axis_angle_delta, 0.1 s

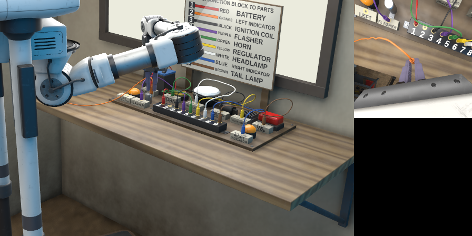R 666 243 132, 8 10 -99, 80 -61 0, 10. Base. Camera -218 -1372 727, 49 80 -36, 86 -51 5

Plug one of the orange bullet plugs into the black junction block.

position: 2.2 0.4 0.2; rotation: 0.52 -0.48 -0.71 9.9; gripper: 0.0
base: 0.0 0.0 0.0
